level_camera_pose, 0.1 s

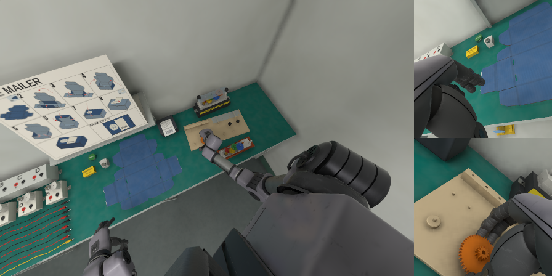R -19 907 340, -1 100 0, -42 0 91, 48, tips 15 14 124, 23 77 125, 5 77 125, -11 40 65, -27 38 58. L -397 723 -166, 0 100 0, 74 0 -67, 96, tips 15 12 123, 26 -105 124, 5 -106 125, -16 -106 122, -40 -102 103. Base. Camera 1729, 0 93 36, 100 0 0
R495727335499600500458500591048t500500500i500500500m500500500r500500500l500500500 L401681208500600500574500433096t500500500i500500500m500500500r500500500l500500500 B500500500

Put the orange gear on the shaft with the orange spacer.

R495725335499600500458500591032t501514498i500494499m500494498r500500497l500500498 L401681209
